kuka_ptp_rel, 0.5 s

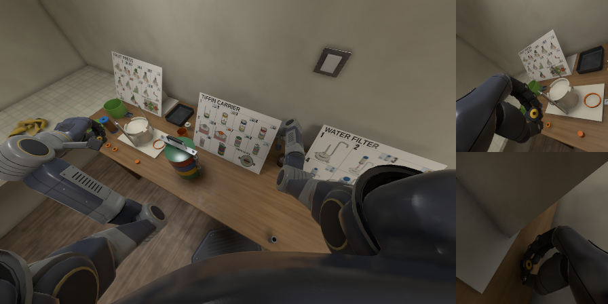R joints 21 38 12 39 37 -58 -107, 617 -340 17, 30 -17 -94, 58 81 4, 20, tips 15 29 124, 24 65 126, 6 62 125, -10 40 62, -21 40 56. L joints 5 29 28 117 12 -92 -32, 501 350 332, 32 11 -94, -95 2 -32, 20, tips 14 -28 124, 24 -63 125, 6 -64 125, -10 -43 56, -22 -41 51. Torso joints 677. Base. Camera 101 -14 744, 53 -11 -84, -21 -98 0

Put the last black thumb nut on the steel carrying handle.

R: PTP_REL {A1 -0.15, A2 -0.83, A3 -0.24, A4 3.29, A5 -0.61, A6 -1.85, A7 1.82}
R: GRIP(5.2)
R: SET_thumb({thumb_x -0.9, thumb_y -1.4, thumb_z 0.3})
R: SET_ring({ring_x 0.1, ring_y 1.0, ring_z -3.4})
R: SET_little({little_x -0.8, little_y 0.8, little_z -2.9})
L: PTP_REL {A1 0.08, A2 -0.05, A3 0.09, A4 0.13, A5 0.15, A6 -0.09, A7 -0.07}
L: GRIP(5.7)
